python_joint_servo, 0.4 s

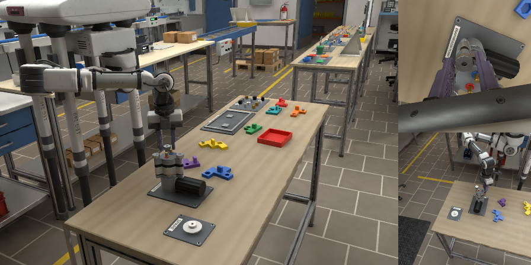R joints 83 102 -86 140 101 -84 100, 544 -67 146, 0 -1 -100, 69 72 0, 31. Torso joints 665. Base. Camera 1315 -788 628, -60 70 -39, 76 64 -4
arm.servo_j([1.452, 1.781, -1.497, 2.440, 1.759, -1.463, 1.747])
arm.gripper.move(0.031)
torso.move(0.665)
base.move(0.000, 0.000, 0.000)

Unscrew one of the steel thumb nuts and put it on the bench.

arm.servo_j([1.449, 1.852, -1.523, 2.438, 1.787, -1.399, 2.527])
arm.gripper.move(0.020)
